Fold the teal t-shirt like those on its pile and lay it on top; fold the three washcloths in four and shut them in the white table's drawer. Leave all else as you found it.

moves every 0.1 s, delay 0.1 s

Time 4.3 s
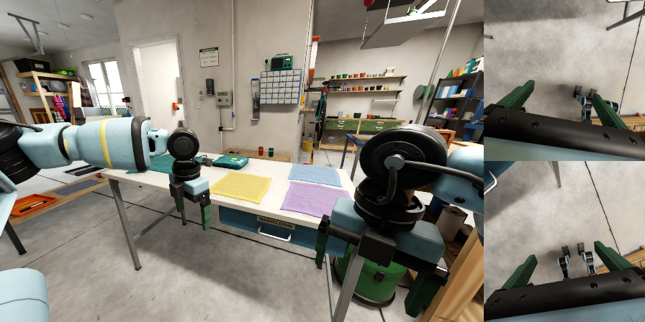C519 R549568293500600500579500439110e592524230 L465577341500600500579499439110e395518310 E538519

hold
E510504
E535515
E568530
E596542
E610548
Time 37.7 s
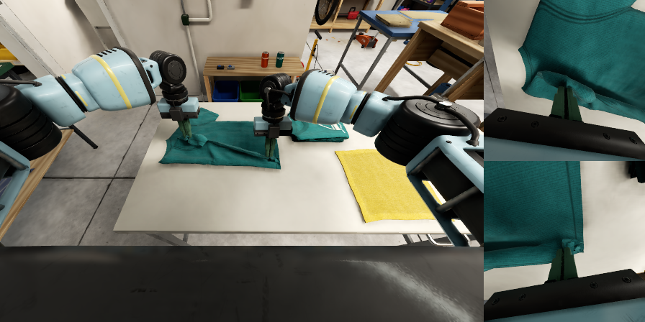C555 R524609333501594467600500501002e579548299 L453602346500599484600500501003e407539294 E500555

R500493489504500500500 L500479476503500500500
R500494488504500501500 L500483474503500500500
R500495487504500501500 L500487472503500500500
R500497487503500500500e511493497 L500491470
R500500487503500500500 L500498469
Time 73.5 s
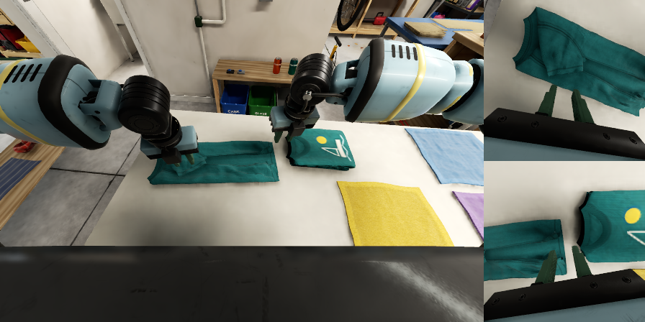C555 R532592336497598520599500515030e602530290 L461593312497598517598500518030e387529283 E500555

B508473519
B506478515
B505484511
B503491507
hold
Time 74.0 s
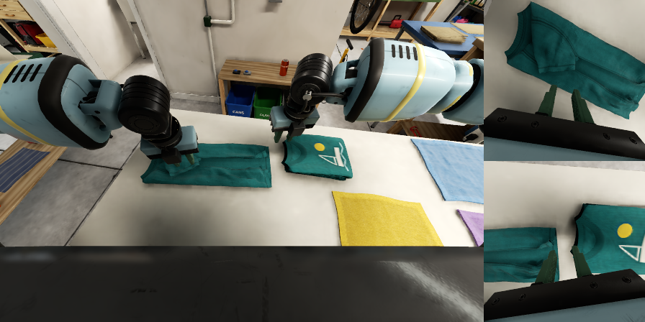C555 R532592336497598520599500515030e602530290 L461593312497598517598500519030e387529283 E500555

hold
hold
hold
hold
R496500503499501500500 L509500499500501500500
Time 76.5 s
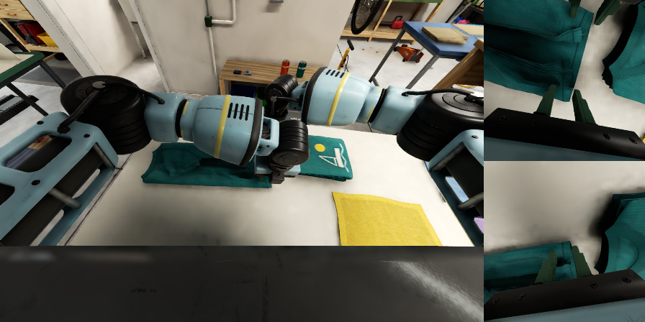C555 R523612344493600497600507497030e585544298 L522613310494598518600507498033e449541299 E500555

hold
R501508501 L502508500
R501515501 L504515500
R501514500 L503514500
R500507500 L501507500
R500503500
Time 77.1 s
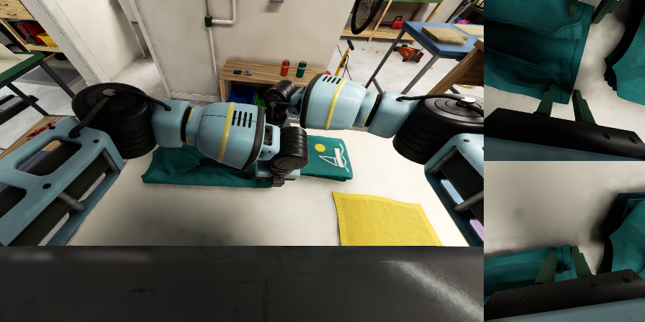C555 R523617344493600496600507497030e585546298 L523617310494598517600507498033e451543299 E500555

R500502500
L500501500500500500497
L500501500500500500496
L500500500500500500510
L500499500500500500503
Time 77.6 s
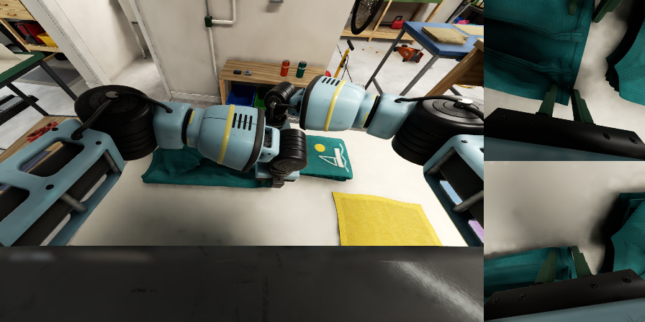C555 R523617345493600497600507497030e585547298 L523618310494598517600507498029e451544299 E500555

hold
hold
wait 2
R500502500 L500501501
R500503500 L500502501
hold
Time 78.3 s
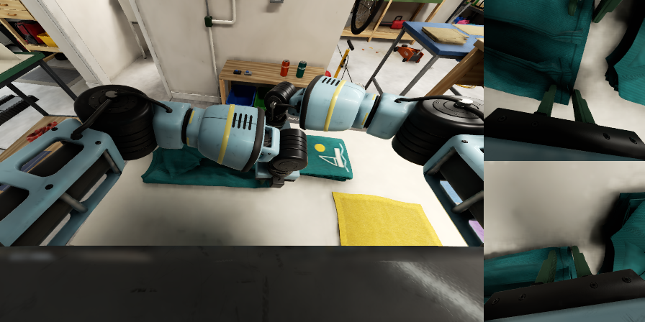C555 R523617345493600497600507497030e585547298 L523618310494598518600507498032e451544299 E500555

R500503500500500500503 L500501500
R500503500500500500503
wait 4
L500502500
hold
hold
R499503500500500499494 L499503500500500501494
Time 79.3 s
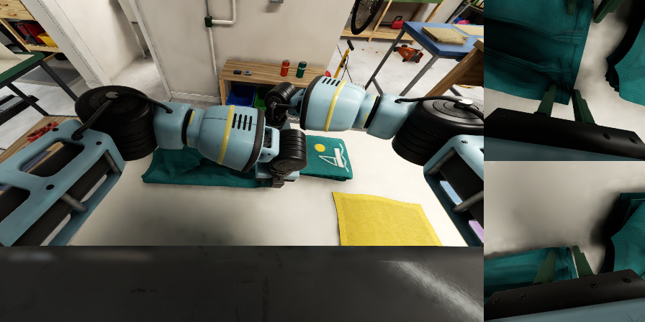C555 R523617345492600497600508497033e585547298 L523618310494598518600507498032e451544299 E500555

R498503500500500499488 L498503500500500501490
R499503500 L496503500
R499503500500500500494 L495503501500500500492
L495503501
R499504500499500499495 L497503501499500501496
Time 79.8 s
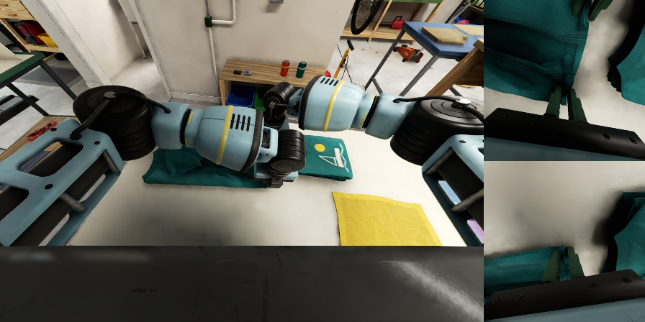C555 R522617345492600497600508497015e584547298 L522618310494598518600506498014e450544299 E500555

R498504500 L498503500
R498504500500500500496 L498503500500501500497
R498504500500500500500 L497503500
R498504500 L497503501500500500500
L497503501
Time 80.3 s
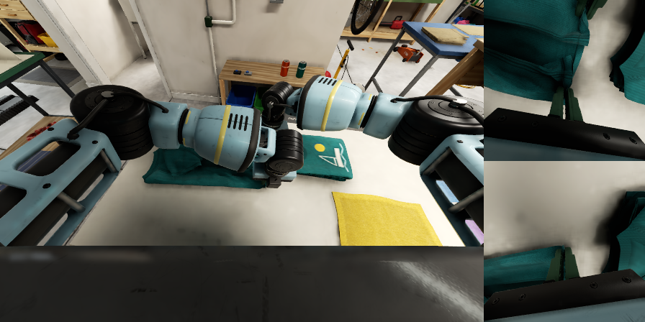C555 R521617345493600497600507497005e583547299 L521618310494598518600507497006e449544299 E500555

R498504500 L497504501
hold
hold
hold
R499504500
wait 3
R499498500 L497497501e498494501
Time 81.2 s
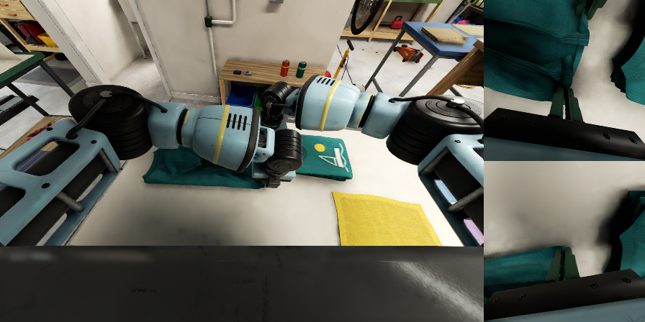C555 R520617345493600497600507497005e582547299 L520618310494598518600507497006e449544299 E500555

R499490500 L496488500e496489501
R499479500 L497477500500500500495e495485501
R499471500 L498470500
R499469500 L498468499
R499468501 L498467500
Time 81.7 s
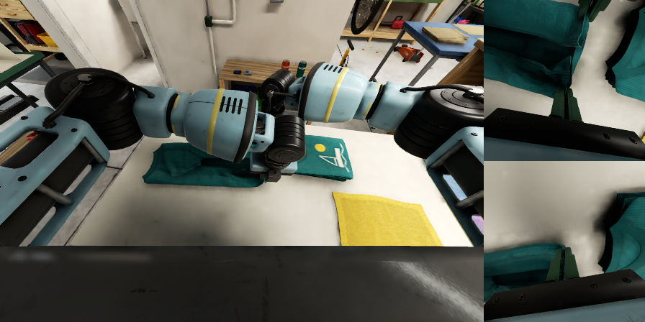C555 R520607344493600497600507497005e583543299 L519608310493598518600507497004e447538300 E500555

R499469500500500499500 L497468500
R499468500 L498468500500500499500
R498468500500500499500 L498468500e493481499
R499469500e496480500 L498468500500500499500e494481499
R499468500500500499500 L498468500500500498500e494483498
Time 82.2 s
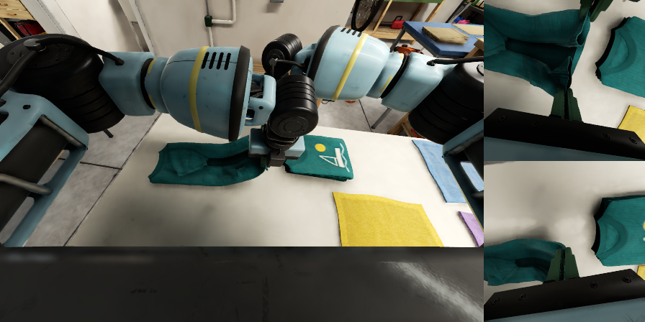C555 R519589344494600497600506497005e583533298 L518589309494598518600506497004e443528299 E500555

R498466501500500498500 L499467500e495481497
R498470500 L498469499499500499500
R498467501500500498500 L499467500499500498500
R499469500 L499470500500500498500
R498469500500500498500 L499470500500500498500
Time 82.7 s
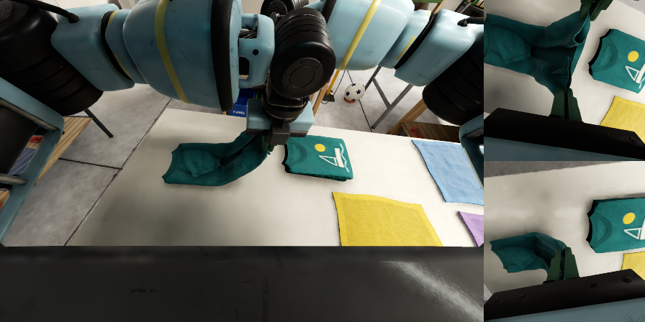C555 R518572344497600497600503497005e580523298 L517572310498598517600503497004e440519298 E500555

R498475500500500498500 L500476499500500498500
R499482501500500498500 L500483500500500498500
R499491501 L500491500
hold
hold
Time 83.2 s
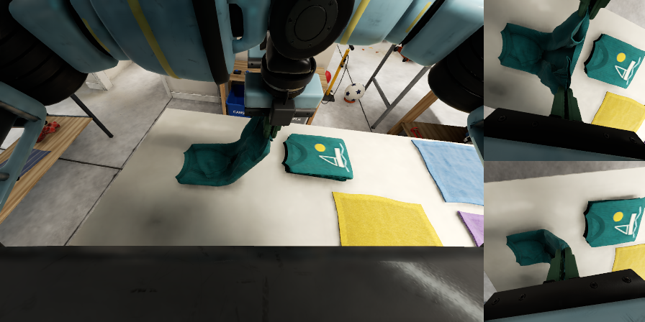C555 R517561344500600497600500497005e576517297 L516562310500599517600500497004e439515297 E500555

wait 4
R500501500 L500501500
R497505500 L497505500
R493511500500500499500 L493510500500500499500
R488516500 L487516501
R484520500500501498500 L483520501500501498500e480510502
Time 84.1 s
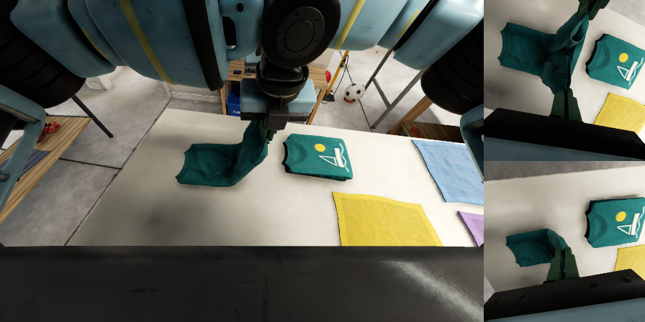C555 R515565344500600497600499497005e575519298 L514565310501598517600499497004e437516297 E500555

R480520501500501498500 L480520500500501498500e475509501
R478518501500500498500 L478518500499500497500
R477516500500500497500 L476515501500500497500
R476513501501500497500 L475513501500501497500
R475511502501500497500 L475512501500500497500
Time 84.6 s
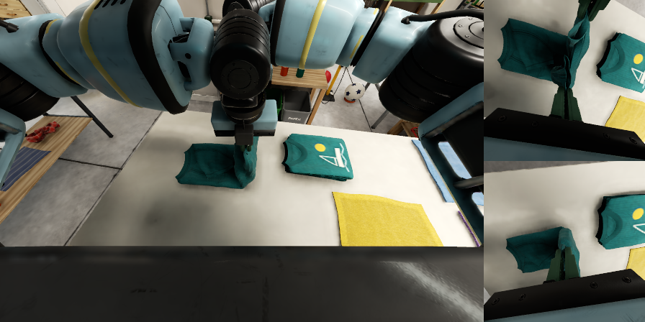C555 R504574344505600496600495497005e564523299 L503575310506598518600495496004e423522297 E500555

R475510502501501496500 L474511501500500496500
R474509501501501496500 L474509501500500496500
R474507501501500496500 L474506501501500496500
R479504502501500497500 L479504501501500497500e475504490
R486502501501500497500 L485502501500500498500e482501492
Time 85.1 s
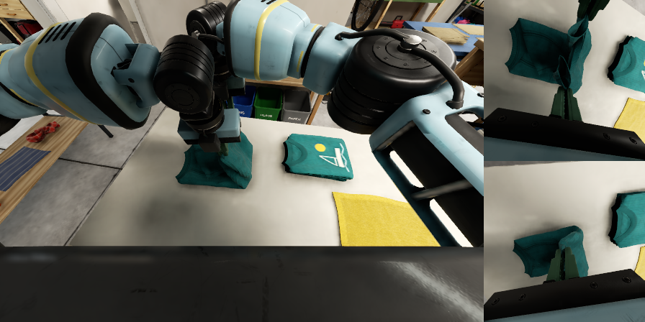C555 R490579345512599498599488496005e545526298 L489579310513597518599488496004e406528293 E500555

R494500501 L493500501e491500496
R498500501 Le497501499
hold
R500500500
hold
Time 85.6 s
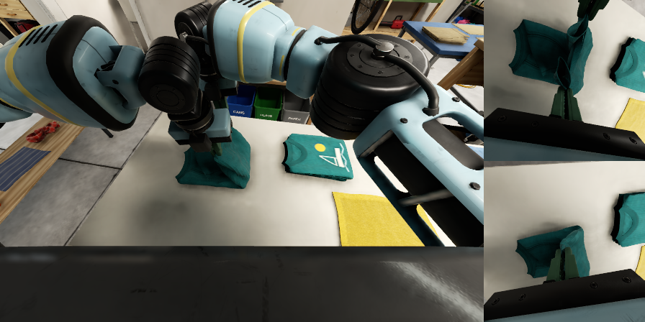C555 R487579346514599498599486496005e537527296 L486580311514597518599487496004e401528290 E500555

hold
hold
R501500500 L501500500 B500501500
R502500500 L502500500 B500502500
R503500500 L503500499 B500503500
R504500499 L504500499 B501505500
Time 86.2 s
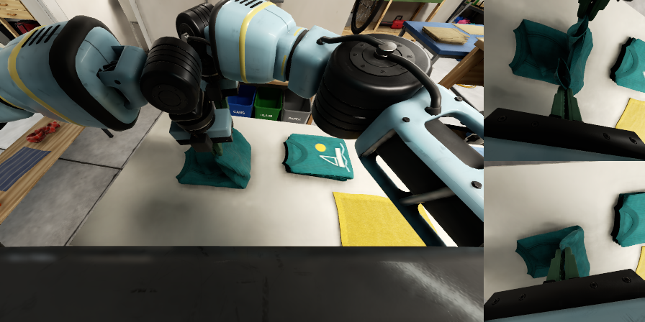C555 R488579345514599498599486496005e538527296 L486580311514597518599487496004e402528291 E500555

R506500499 L506500499500501499500 B501506500
R507500500499500500500 L506500500 B501507500
R508500500 L508500500 B501508500
R509500499 L509500499 B501509500
R510500499 L510500499 B501510500
